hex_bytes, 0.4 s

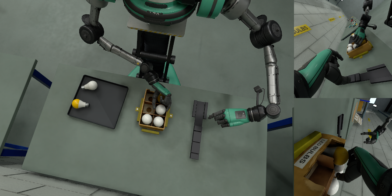R 65 999 249, -16 48 -87, 98 -1 -18, 33, tips 14 13 124, 15 80 125, 6 43 70, -10 41 62, -22 40 55. L 320 908 179, -38 93 -3, 93 38 5, 43, tips 15 -7 124, 15 -86 126, 7 -44 74, -10 -40 66, -21 -39 59. Base. Camera 1941, -1 96 29, 100 1 0

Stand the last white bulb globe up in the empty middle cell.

7C18017E0800800800A748008008008008008008008028168017FF80F7FE7FD8128008008008008008008DB800800800800800800800800800800800800800800800800800800
